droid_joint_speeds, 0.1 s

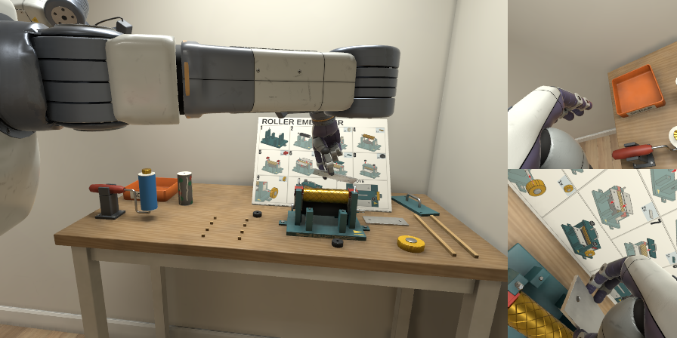R joints 95 87 -95 79 74 -77 2, 434 -672 137, -43 -18 -88, 89 -26 -38, 41, tips 15 19 124, 24 76 126, 6 74 125, -10 42 56, -22 42 51. L joints 106 5 -81 94 -111 98 -94, 512 -97 306, 0 0 -100, -100 0 0, 96, tips 15 12 123, 21 -106 124, 4 -106 125, -13 -107 122, -28 -104 102. Torso joints 651. Base. Camera -299 -344 335, 96 -16 -24, -16 -99 1

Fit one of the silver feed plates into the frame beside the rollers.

[-0.23, -0.16, -0.09, -0.05, 0.05, 0.19, 0.14, 0.73, 0.000, 0.000, 0.000, 0.000, 0.000, 0.000, 0.000, 0.000, 0.000, 0.000, 0.000, 0.000, 0.000, 0.000, 0.000, 0.00, 0.00, 0.00, 0.02, 0.00, 0.01, 0.01, 0.00, 0.000, 0.000, 0.000, 0.000, 0.000, 0.000, 0.000, 0.000, 0.000, 0.000, 0.000, 0.000, 0.000, 0.000, 0.000, 0.000, 0.000, 0.000, 0.00]
